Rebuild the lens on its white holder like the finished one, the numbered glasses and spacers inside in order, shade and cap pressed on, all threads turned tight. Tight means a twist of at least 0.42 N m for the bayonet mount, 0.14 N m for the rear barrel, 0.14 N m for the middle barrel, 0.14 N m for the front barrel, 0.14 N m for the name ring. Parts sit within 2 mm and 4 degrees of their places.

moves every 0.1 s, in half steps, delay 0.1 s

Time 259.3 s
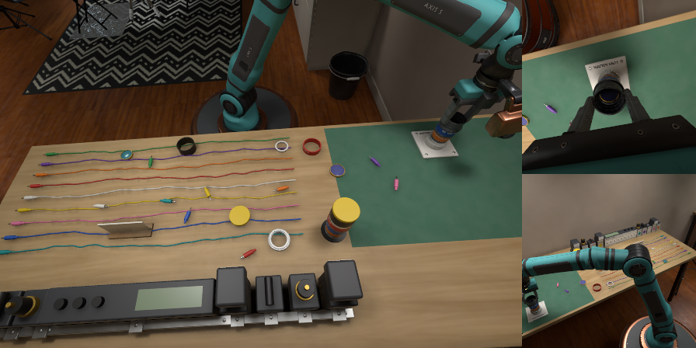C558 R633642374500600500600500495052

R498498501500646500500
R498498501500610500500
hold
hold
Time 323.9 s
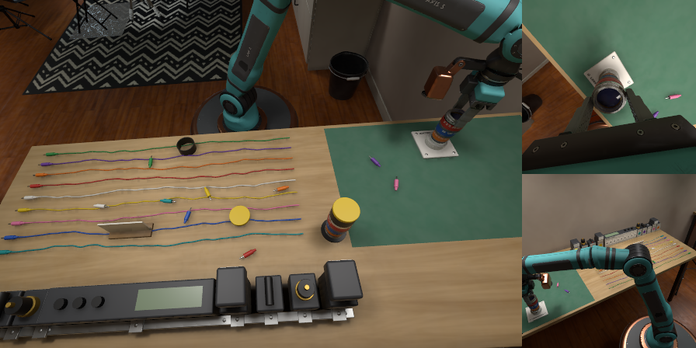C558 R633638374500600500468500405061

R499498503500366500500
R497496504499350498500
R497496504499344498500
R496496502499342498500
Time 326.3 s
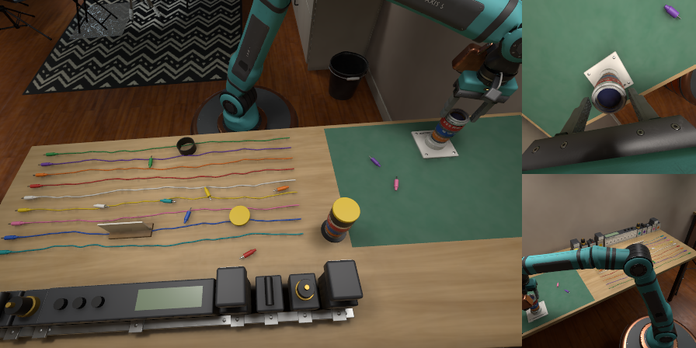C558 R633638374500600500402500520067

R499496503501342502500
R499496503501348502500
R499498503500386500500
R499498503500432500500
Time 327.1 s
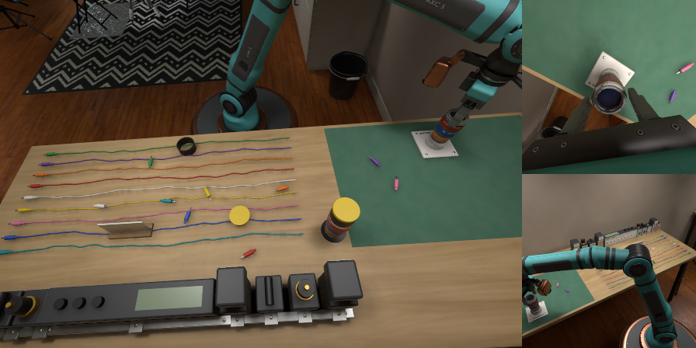C558 R633638374500600500432500427067

R498496501500546500488
R499498503500594500500
R499498503500634500500
R498498501500650500500
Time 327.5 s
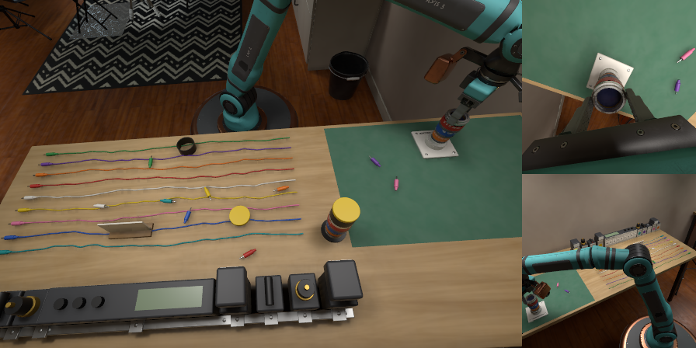C558 R633638374500600500416500446059

R498498501500656500500
R498498501500658500500
R498498501500660500500
R498498501498660501500
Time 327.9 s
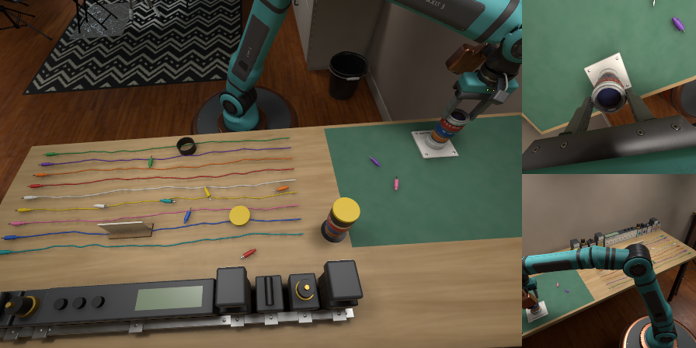C558 R633638374500600500403500524059

R498498501498660501500
R498498501498660501500
R496498502500660500500
R496498502500660500500
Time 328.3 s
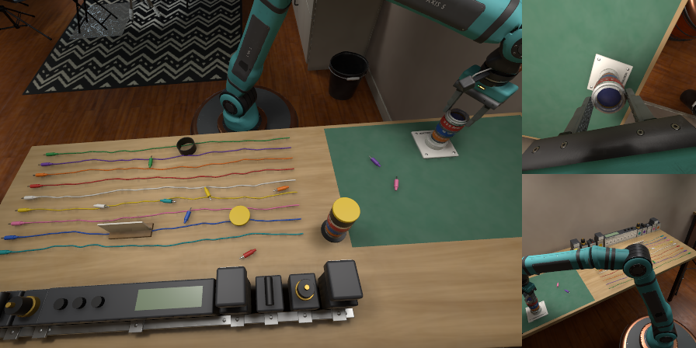C558 R633638374500600500454500589059

R496498502500658500500
R498498501500658500500
R498498501500658500500
R499498503498660501500
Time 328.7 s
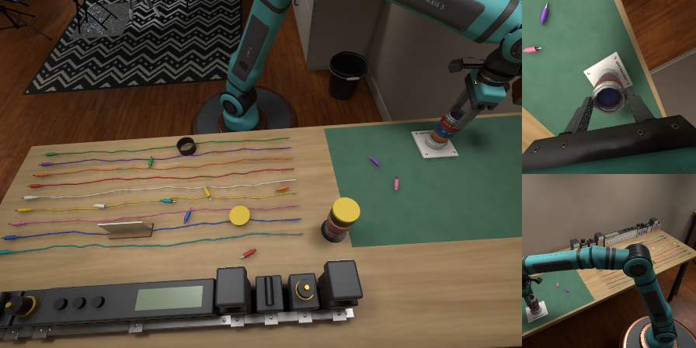C558 R633638374500600500534500594059

R499498503498660501500
R499498503498660501500
R498498501500660500500
R498498501500660500500
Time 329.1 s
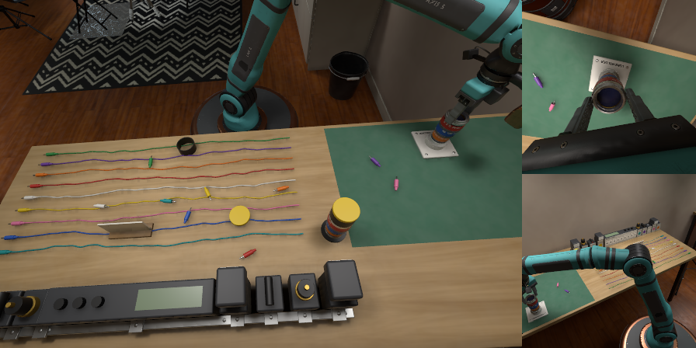C558 R633638374500600500593500537059

R498498501500660500500
R498498501498658501500
R498498501498658501500
R498498501500658500500
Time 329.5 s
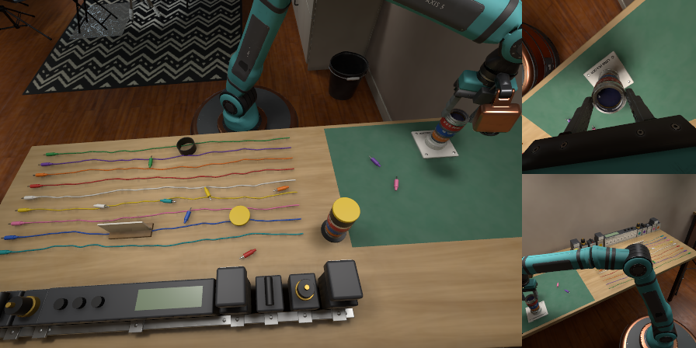C558 R633638374500600500590500456059

R498498501500660500500
R498498501500660500500
R499498503500660500500
R499498503500652500500
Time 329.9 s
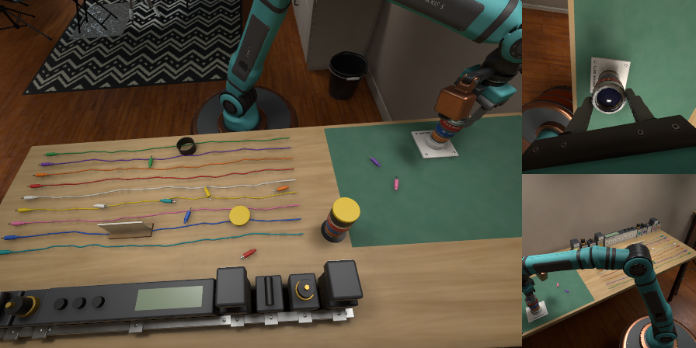C558 R633638374500600500527500404059

R498498501500614500500
hold
hold
R498498501500510500500
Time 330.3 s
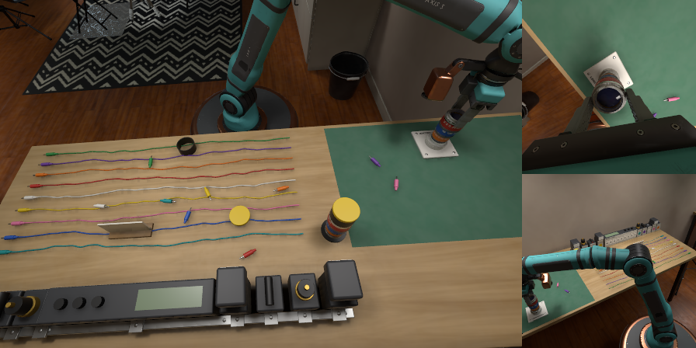C558 R633638374500600500470500405059

hold
hold
hold
R498498501500454500510
R498498501500408500508
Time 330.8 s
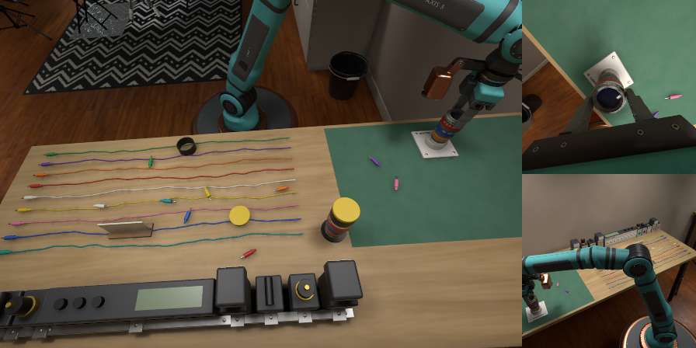C558 R633638374500600500468500405059

R499496503500366500500
R497494504500350500500
R497496504499344498500
R496496502499342498500
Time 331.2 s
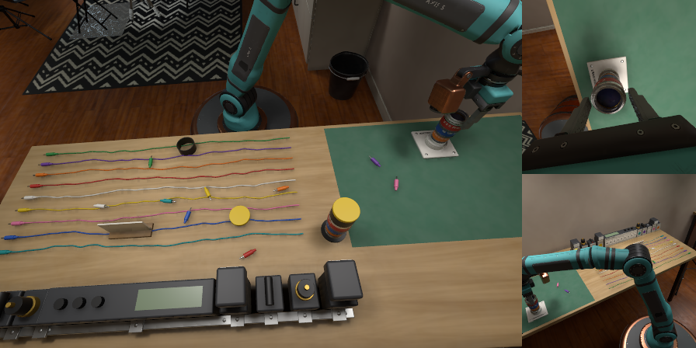C558 R633638374500600500522500402067

R498496501499340498500
R498496501499340498500
R499496503500340500500
R499498503500340500500
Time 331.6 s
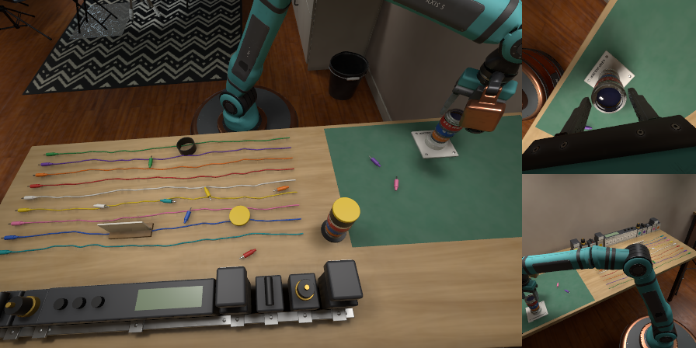C558 R633638374500600500587500451067

R499498503499340498500
R498498501499342498500
R496496502499342498500
R496496502500342500500
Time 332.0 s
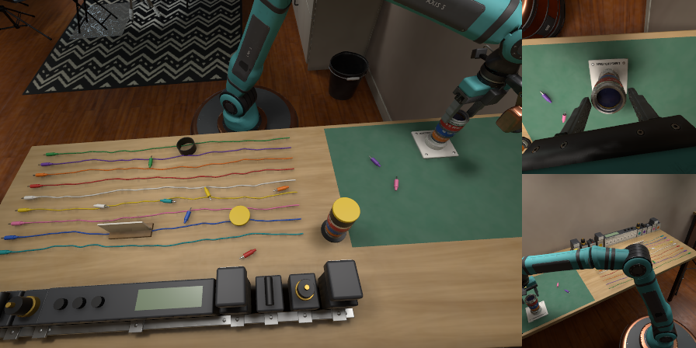C558 R633638374500600500595500532067

R498496501500340500500
R498496501502340499500
R498496501502340499500
R498496501502340499500
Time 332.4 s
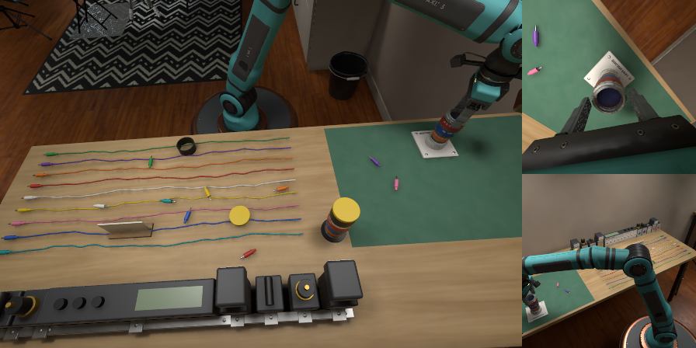C558 R633638374500600500540500592067

R499496503500342500500
R499498503500342500500
R499498503500342500500
R498498501502340499500
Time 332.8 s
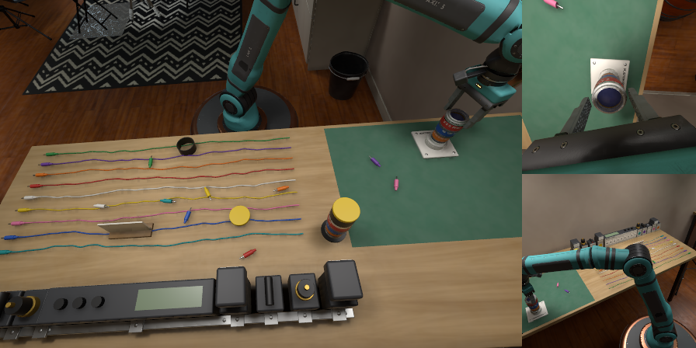C558 R633638374500600500459500591067

R498496501502340499500
R498496501500340500500
R498496501500340500500
R497496504500340500500
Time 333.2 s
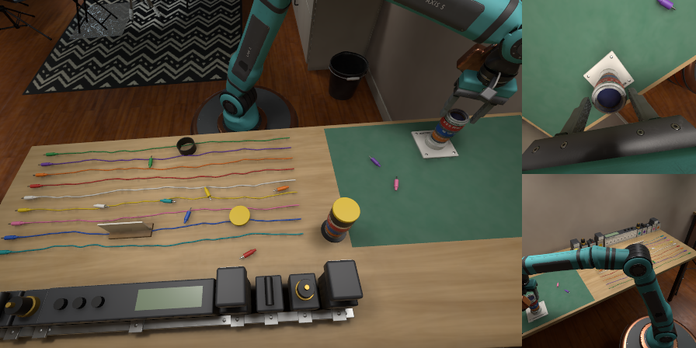C558 R633638374500600500405500530067

R497498504500342500500
R499498503500350500500
R498498501500388500500
R498496501500432500500
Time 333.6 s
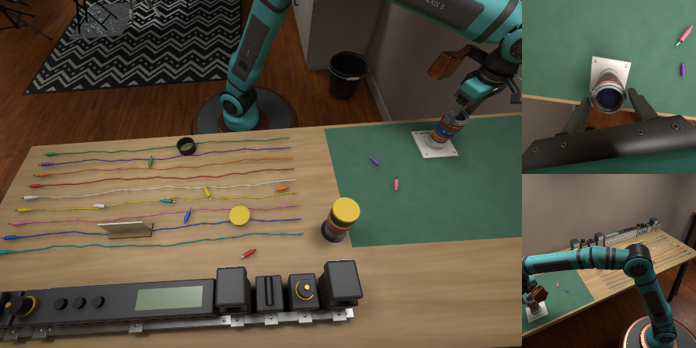C558 R633638374500600500413500450067

hold
hold
hold
hold
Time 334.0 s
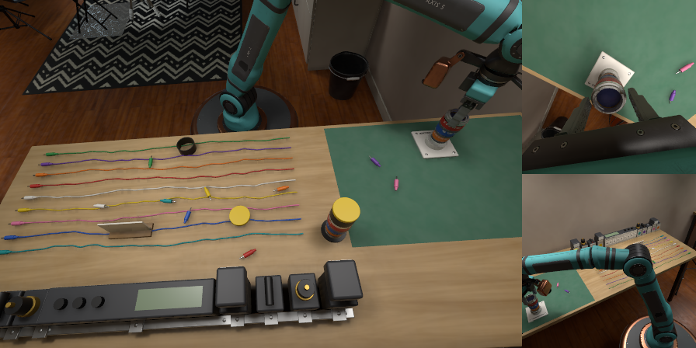C558 R633638374500600500432500427067

R499498503500548500488
R499498503500594500500
R499498503500634500500
R498498501500650500500
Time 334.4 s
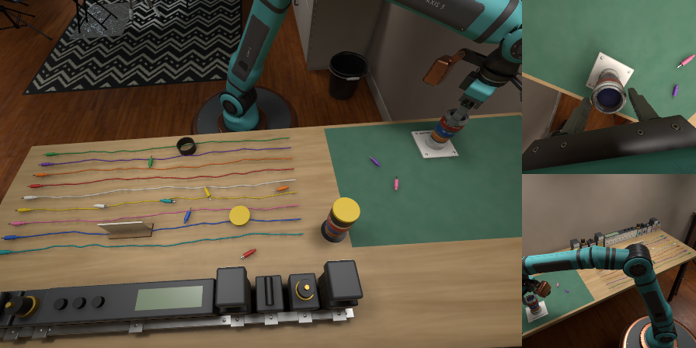C558 R633638374500600500420500439067

R498496501500656500500
R498496501500658500500
R498496501500658500500
R498496501500660500500
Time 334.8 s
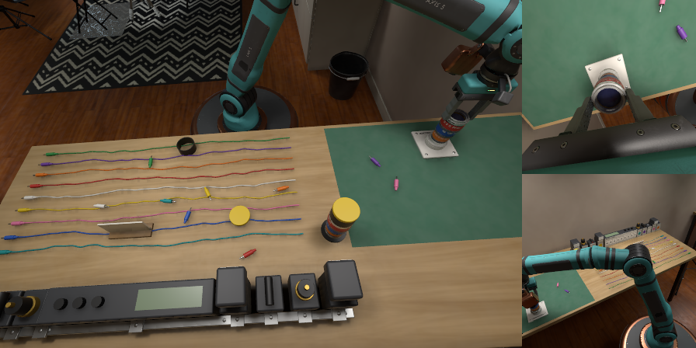C558 R633638374500600500401500515059

R496496502500660500500
R496496502500660500500
R499496503498660501500
R499496503498658501500
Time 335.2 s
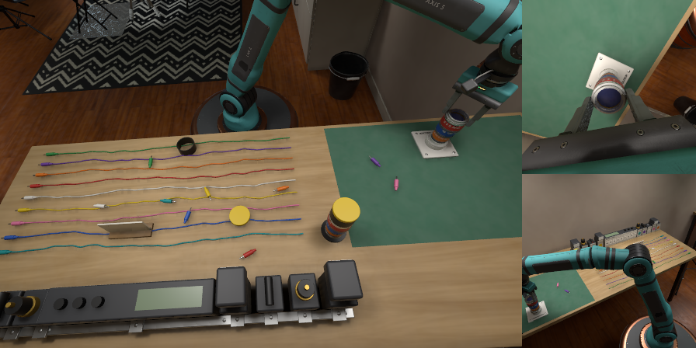C558 R633638374500600500445500583059

R499496503500658500500
R498496501500658500500
R498496501500660500500
R498496501500660500500
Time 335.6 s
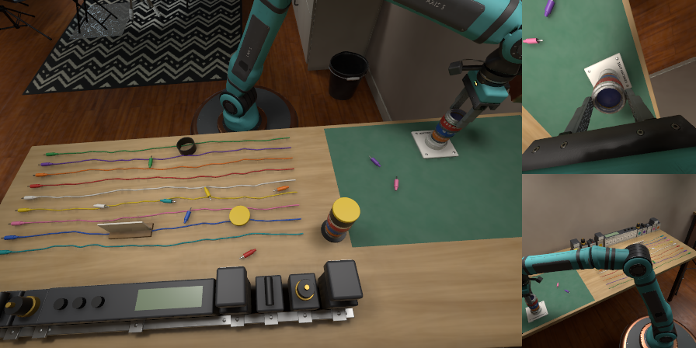C558 R633638374500600500525500597059

R498496501498660501500
R498496501498660501500
R498496501498660501500
R498496501498660501500
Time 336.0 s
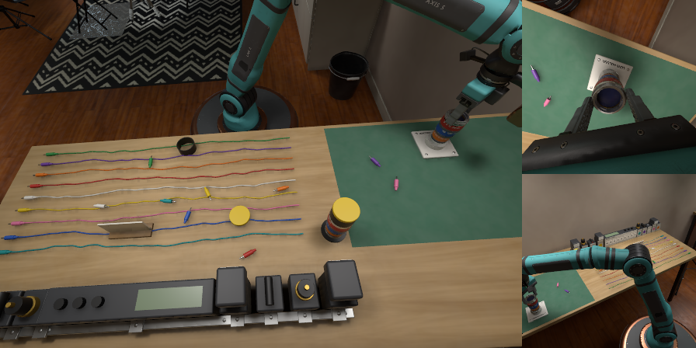C558 R633638374500600501589500546059

R498496501498660501500
R498496501498658501500
R498496501498658501500
R499496503500658500500
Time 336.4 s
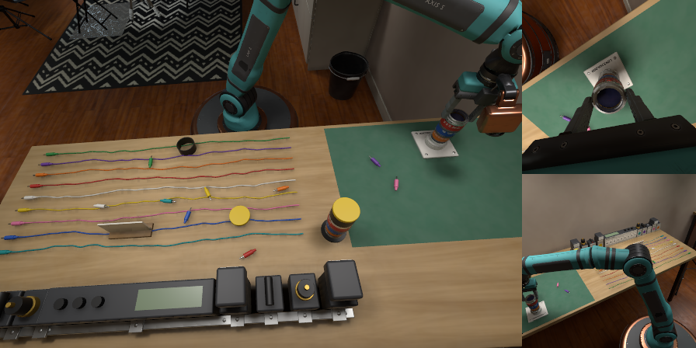C558 R633638374500600500594500465059

R499496503500660500500
R498496501500660500500
R498496501500660500500
R498496501500652500500
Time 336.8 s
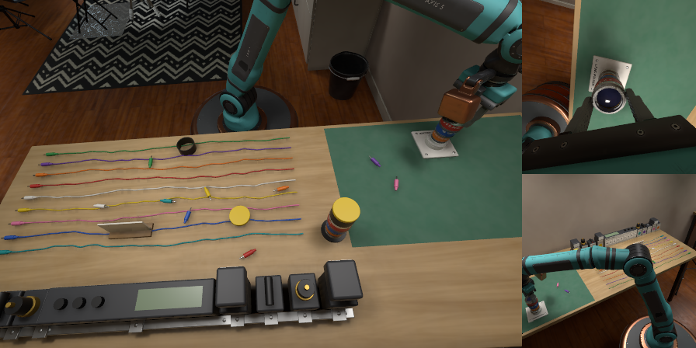C558 R633638374500600500537500407059

R498496501500614500500
hold
hold
R498496501500510500500
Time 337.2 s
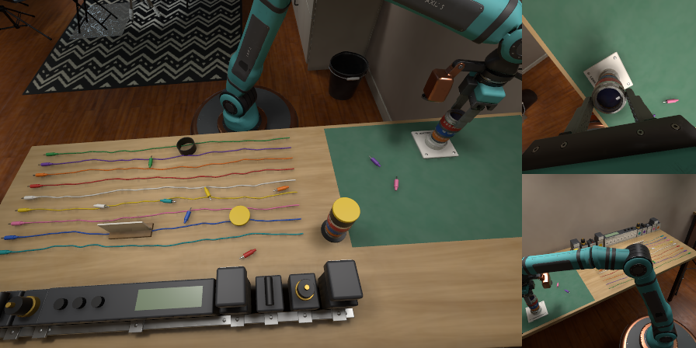C558 R633638374500600500472500404059

hold
hold
hold
R498496501500460500510
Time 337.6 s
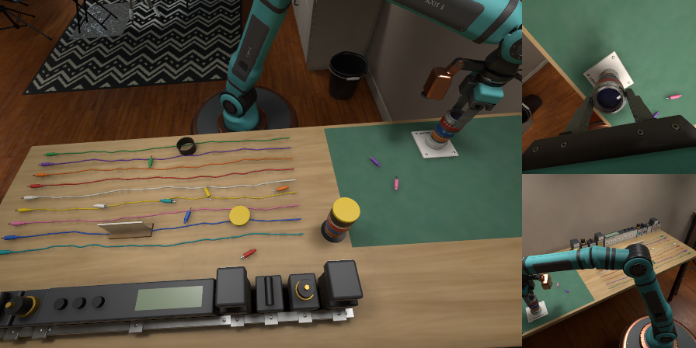C558 R633638374500600500467500405059

R498496501500418500508
R497498504500382500500
R497498504500368500500
R497498504500362500500
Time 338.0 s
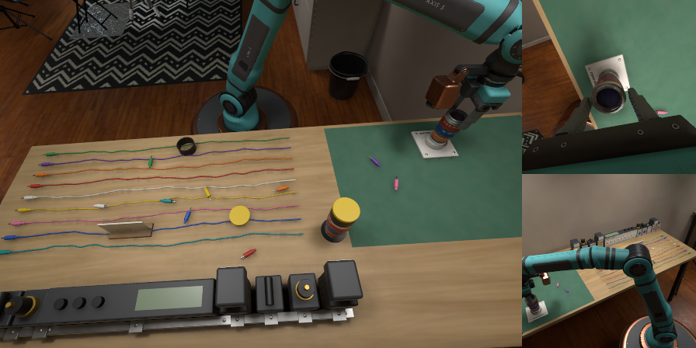C558 R633638374500600500506500400067

R499496503500360500500
R498496501499360498500
R498496501499360498500
R498496501499360498500
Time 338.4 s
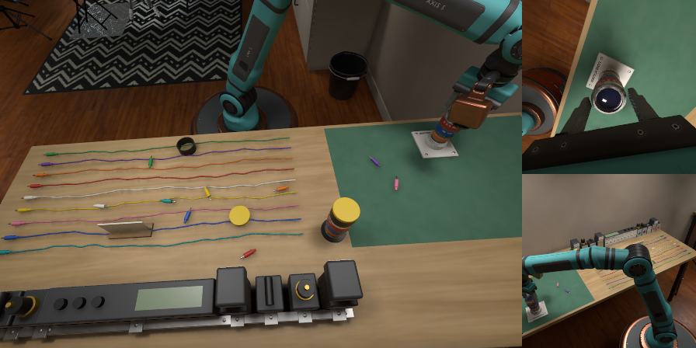C558 R633639374500600500571500430067

R499496503499360498500
R499498503500360500500
R497498504500360500500
R496496502500360500500
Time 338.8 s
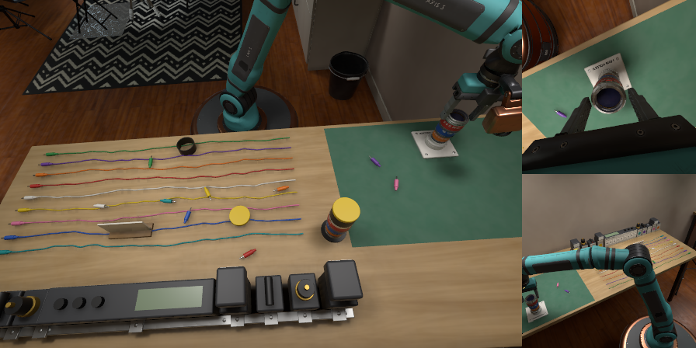C558 R633638374500600500600500496067

R496496502499366498500
R498496501499400498500
hold
hold
